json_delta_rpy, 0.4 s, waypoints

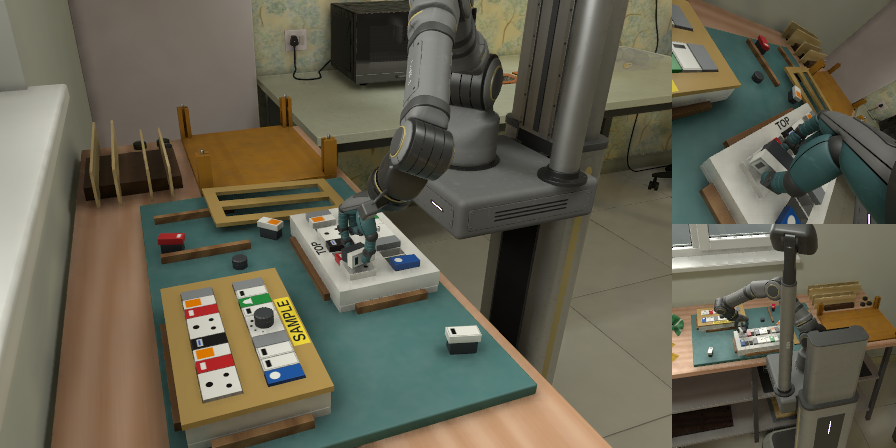R 399 267 891, 0 0 -100, 28 -96 0, 16, tips 13 19 104, 13 59 105, 6 38 53. Base. Camera 681 949 1321, -30 -83 -46, -94 34 0

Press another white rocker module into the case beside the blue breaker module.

{"arm": {"position": {"x": -0.4, "y": 0.0, "z": -7.9}, "grip": 0.01, "thumb": {"thumb_x": 0.5, "thumb_y": 14.1, "thumb_z": -4.1}, "index": {"index_x": 1.6, "index_y": -14.2, "index_z": -3.9}, "middle": {"middle_x": 0.0, "middle_y": -0.4, "middle_z": 0.2}}, "base": {"forward": 0.0, "left": -0.1, "turn_left": 0.0}}
